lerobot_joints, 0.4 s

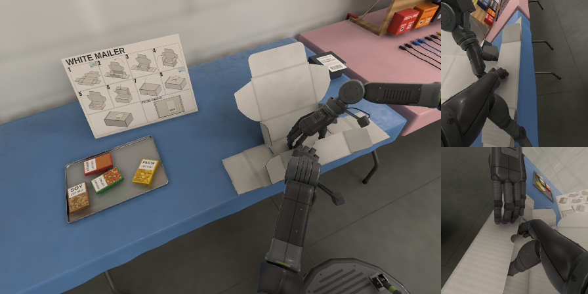R joints 69 14 -83 57 99 -52 -53, 543 12 776, 1 1 -100, 12 99 1, 92, tips 15 -6 125, 21 98 126, 3 103 125, -12 100 122, -28 100 104. L joints 24 34 -38 110 42 -62 -23, 446 121 780, 24 8 -97, -48 88 -4, 96, tips 15 36 106, 21 -129 107, 4 -131 108, -13 -132 104, -31 -125 84. Torso joints 283. Base. Camera 141 470 1454, 60 -20 -77, -39 -92 -6
{"right_j1.pos": 68.8, "right_j2.pos": 14.4, "right_j3.pos": -82.5, "right_j4.pos": 57.3, "right_j5.pos": 99.3, "right_j6.pos": -51.6, "right_j7.pos": -52.8, "right_grip.pos": 95, "right_thumb_x.pos": 15.1, "right_thumb_y.pos": -6.2, "right_thumb_z.pos": 124.6, "right_index_x.pos": 20.9, "right_index_y.pos": 98.2, "right_index_z.pos": 126.1, "right_middle_x.pos": 3.3, "right_middle_y.pos": 102.7, "right_middle_z.pos": 124.6, "right_ring_x.pos": -12.4, "right_ring_y.pos": 100.3, "right_ring_z.pos": 122.0, "right_little_x.pos": -27.8, "right_little_y.pos": 100.4, "right_little_z.pos": 104.4, "left_j1.pos": 24.3, "left_j2.pos": 34.3, "left_j3.pos": -37.6, "left_j4.pos": 110.2, "left_j5.pos": 41.8, "left_j6.pos": -62.1, "left_j7.pos": -22.8, "left_grip.pos": 100, "left_thumb_x.pos": 15.0, "left_thumb_y.pos": 36.3, "left_thumb_z.pos": 106.1, "left_index_x.pos": 21.2, "left_index_y.pos": -129.5, "left_index_z.pos": 107.1, "left_middle_x.pos": 4.5, "left_middle_y.pos": -130.6, "left_middle_z.pos": 108.1, "left_ring_x.pos": -13.5, "left_ring_y.pos": -131.5, "left_ring_z.pos": 104.0, "left_little_x.pos": -30.6, "left_little_y.pos": -124.8, "left_little_z.pos": 83.6, "t1.pos": 283.1, "forward.pos": 0.0, "left.pos": 0.0, "turn_left.pos": 0.0}

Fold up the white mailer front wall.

{"right_j1.pos": 68.5, "right_j2.pos": 14.1, "right_j3.pos": -82.8, "right_j4.pos": 56.8, "right_j5.pos": 99.3, "right_j6.pos": -51.9, "right_j7.pos": -53.1, "right_grip.pos": 80, "right_thumb_x.pos": 14.8, "right_thumb_y.pos": 3.2, "right_thumb_z.pos": 126.3, "right_index_x.pos": 20.8, "right_index_y.pos": 94.9, "right_index_z.pos": 126.4, "right_middle_x.pos": 4.5, "right_middle_y.pos": 99.1, "right_middle_z.pos": 125.4, "right_ring_x.pos": -12.4, "right_ring_y.pos": 100.5, "right_ring_z.pos": 122.0, "right_little_x.pos": -28.2, "right_little_y.pos": 100.3, "right_little_z.pos": 104.6, "left_j1.pos": 23.6, "left_j2.pos": 33.7, "left_j3.pos": -39.3, "left_j4.pos": 113.7, "left_j5.pos": 33.5, "left_j6.pos": -66.4, "left_j7.pos": -18.2, "left_grip.pos": 100, "left_thumb_x.pos": 14.9, "left_thumb_y.pos": 25.5, "left_thumb_z.pos": 114.9, "left_index_x.pos": 21.2, "left_index_y.pos": -119.1, "left_index_z.pos": 115.9, "left_middle_x.pos": 3.5, "left_middle_y.pos": -118.9, "left_middle_z.pos": 117.7, "left_ring_x.pos": -12.5, "left_ring_y.pos": -119.6, "left_ring_z.pos": 113.7, "left_little_x.pos": -28.4, "left_little_y.pos": -116.4, "left_little_z.pos": 92.5, "t1.pos": 282.4, "forward.pos": -0.1, "left.pos": 0.1, "turn_left.pos": 0.0}
